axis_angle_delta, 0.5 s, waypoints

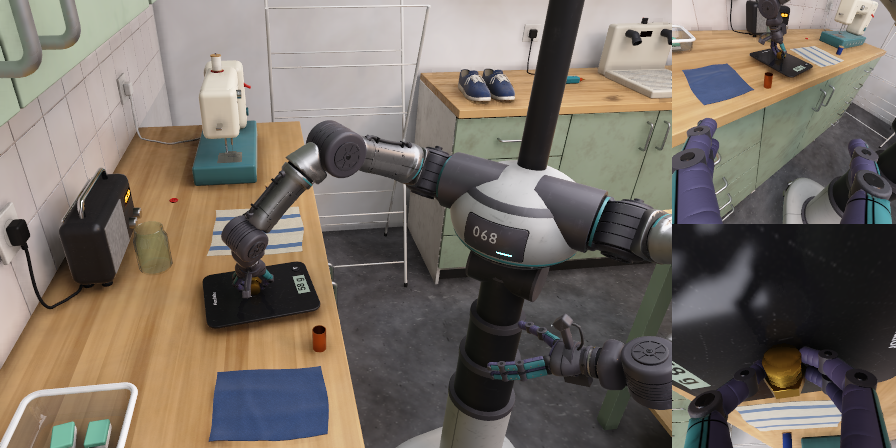R 340 -384 35, -30 -28 -91, 68 -74 0, 21, tips 0 -16 95, 8 15 96, -8 18 97. L 332 120 163, -4 -93 -36, -99 0 10, 83, tips 0 50 96, 8 -49 97, -8 -49 97. Camera 898 252 671, -68 -53 -51, -61 79 0

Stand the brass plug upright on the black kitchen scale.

right position: 0.0 0.0 1.0; rotation: 0.08 -0.86 -0.50 7.1; gripper: 0.6; thumb: 0.0 1.4 -0.5; index: 0.0 -1.0 -0.3; middle: 0.0 -1.5 -0.5
left position: 0.0 0.1 0.0
